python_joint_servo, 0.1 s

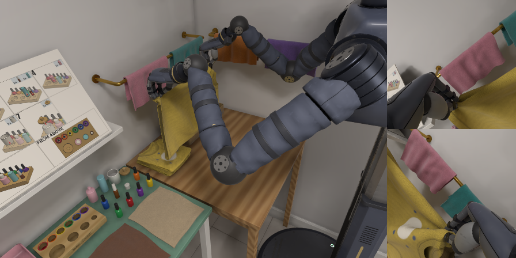R joints 35 20 -16 111 18 -90 13, 606 -200 397, 21 -3 -98, 97 16 21, 0, tips 16 33 123, 21 47 125, 4 44 124, -13 47 121, -28 49 109. L joints 44 25 -39 107 13 -74 38, 646 115 418, 42 -5 -91, -90 12 -42, 0, tips 14 -40 123, 22 -50 126, 4 -48 126, -12 -47 122, -27 -49 110. Torso joints 902. Base. Camera 123 816 858, 40 -71 -58, -89 -44 -8
right.servo_j([0.607, 0.344, -0.277, 1.931, 0.314, -1.565, 0.220])
right.gripper.move(0.000)
right.move_thumb(0.016, 0.033, 0.123)
right.move_index(0.021, 0.047, 0.125)
right.move_middle(0.004, 0.044, 0.124)
right.move_ring(-0.013, 0.047, 0.121)
right.move_little(-0.028, 0.049, 0.109)
left.servo_j([0.776, 0.438, -0.675, 1.873, 0.219, -1.288, 0.663])
left.gripper.move(0.000)
left.move_thumb(0.014, -0.040, 0.123)
left.move_index(0.022, -0.050, 0.126)
left.move_middle(0.004, -0.048, 0.126)
left.move_ring(-0.012, -0.047, 0.122)
left.move_little(-0.027, -0.049, 0.110)
torso.move(0.902)
base.move(0.000, 0.000, 0.000)

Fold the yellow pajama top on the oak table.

right.move_thumb(0.021, 0.071, 0.103)
right.move_index(0.018, 0.025, 0.112)
right.move_middle(0.005, 0.035, 0.119)
right.move_little(-0.027, 0.049, 0.109)
left.move_thumb(0.021, -0.079, 0.100)
left.move_index(0.017, -0.024, 0.112)
left.move_middle(0.005, -0.035, 0.118)
left.move_little(-0.028, -0.049, 0.110)
